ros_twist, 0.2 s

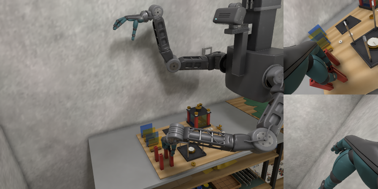R 666 -286 709, 59 -6 -80, 80 -7 59, 96, tips 15 -12 123, 21 106 124, 4 106 125, -13 107 122. L 582 79 101, 0 0 -100, 0 100 0, 4, tips 15 -33 124, 16 -60 125, 6 -44 70, -10 -40 61. Base. Camera 936 878 830, -25 -88 -39, -94 32 -10

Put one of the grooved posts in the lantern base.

right_twist: {linear: {x: 0.000, y: 0.000, z: 0.000}, angular: {x: 0.00, y: 0.00, z: 0.00}}
right_gripper: {position: 0.096}
right_thumb: {thumb_x: 0.000, thumb_y: 0.000, thumb_z: 0.000}
right_index: {index_x: 0.000, index_y: 0.000, index_z: 0.000}
right_middle: {middle_x: 0.000, middle_y: 0.000, middle_z: 0.000}
right_ring: {ring_x: 0.000, ring_y: 0.000, ring_z: 0.000}
left_twist: {linear: {x: 0.000, y: 0.000, z: 0.007}, angular: {x: 0.00, y: 0.00, z: 0.00}}
left_gripper: {position: 0.000}
left_thumb: {thumb_x: 0.000, thumb_y: 0.000, thumb_z: 0.000}
left_index: {index_x: 0.000, index_y: 0.000, index_z: 0.000}
left_middle: {middle_x: 0.000, middle_y: -0.001, middle_z: -0.012}
left_ring: {ring_x: 0.000, ring_y: 0.000, ring_z: -0.008}
cmd_vel: {linear: {x: 0.000, y: 0.000}, angular: {z: 0.00}}
